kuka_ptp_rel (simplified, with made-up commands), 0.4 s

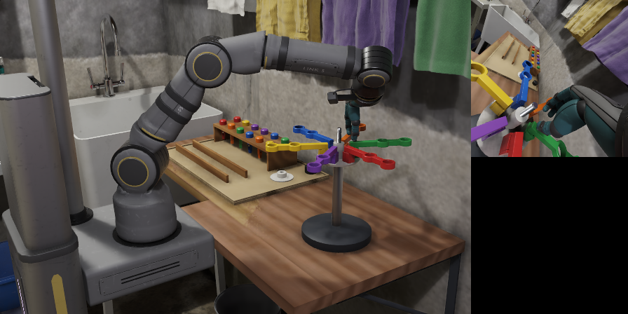R joints 37 30 3 70 43 85 -99, 501 -153 245, 7 10 -99, 51 85 13, 19, tips 13 24 105, 18 56 106, 3 56 106. Torso joints 503. Base. Camera -303 -1059 632, 46 82 -34, 87 -50 -3

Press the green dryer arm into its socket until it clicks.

PTP_REL {A1 0.10, A2 0.61, A3 0.15, A4 1.61, A5 0.27, A6 -1.56, A7 -1.39}
GRIP(19.6)
